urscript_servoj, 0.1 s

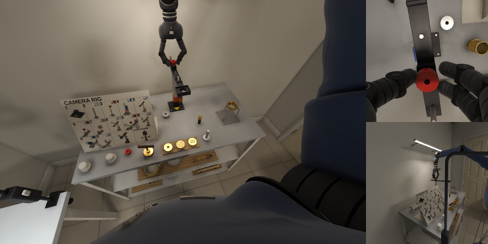R joints 130 22 -124 95 -71 35 77, 800 -114 343, 0 -1 -100, 17 99 -1, 30, tips 0 -26 176, 15 26 178, -15 26 178. Torso joints 630. Base. Camera 131 -21 659, 61 -13 -78, -22 -98 0
servoj([2.2702, 0.3853, -2.1568, 1.6581, -1.2439, 0.6083, 1.3470])
rq_move(205)
set_thumb([0.000, -0.026, 0.176])
set_index([0.015, 0.026, 0.178])
set_middle([-0.015, 0.026, 0.178])
set_torso([0.630])
set_base([0.000, 0.000, 0.0000])

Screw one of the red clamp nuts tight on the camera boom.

servoj([2.3001, 0.3672, -2.2106, 1.6645, -1.1866, 0.6311, 0.9472])
rq_move(203)
set_index([0.015, 0.027, 0.178])
set_base([0.000, 0.000, -0.0003])
